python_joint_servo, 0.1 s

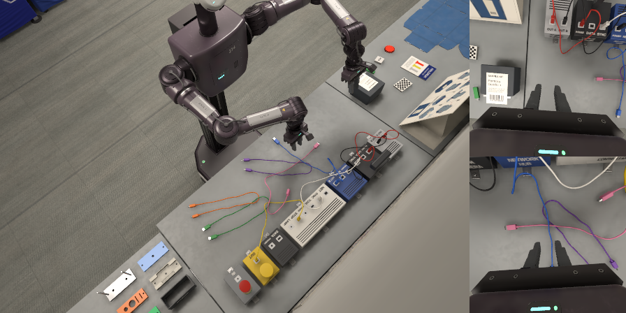R joints 79 1 -89 72 -84 -19 -23, 501 63 104, 16 0 -99, 4 -100 1, 29. L joints 114 73 -113 99 -75 0 -65, 515 412 212, 25 0 -97, 0 -100 0, 26. Torso joints 760. Base. Camera 946 -539 1438, -40 24 -88, 67 74 -10
right.servo_j([1.382, 0.021, -1.560, 1.259, -1.459, -0.332, -0.395])
right.gripper.move(0.029)
left.servo_j([1.983, 1.276, -1.979, 1.721, -1.305, 0.002, -1.140])
left.gripper.move(0.026)
torso.move(0.760)
base.move(0.000, 0.000, 0.000)

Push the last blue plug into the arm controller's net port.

right.servo_j([1.424, -0.016, -1.658, 1.207, -1.468, -0.054, -0.393])
left.servo_j([1.982, 1.276, -1.980, 1.721, -1.303, 0.001, -1.140])
torso.move(0.761)
